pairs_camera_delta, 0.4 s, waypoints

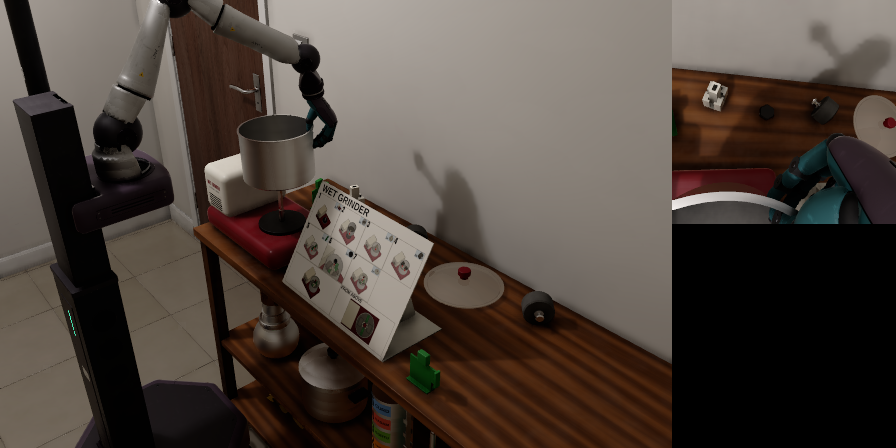R -67 -236 1863, -44 75 49, 90 32 30, 1, tips 16 45 122, 23 60 127, 4 62 127, -13 56 122, -27 52 109. Base. Camera 1054, -3 -87 -50

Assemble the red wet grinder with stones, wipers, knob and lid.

position x=+1 y=+71 z=+39 rotation rx=+0.5 ry=-1.3 rz=+3.3 grip=-1 thumb thumb_x=+4 thumb_y=+30 thumb_z=-18 index index_x=-4 index_y=-26 index_z=-12 middle middle_x=+0 middle_y=-16 middle_z=-7 ring ring_x=+1 ring_y=-7 ring_z=-3 | base forward=+0 left=+0 turn_left=+0.0
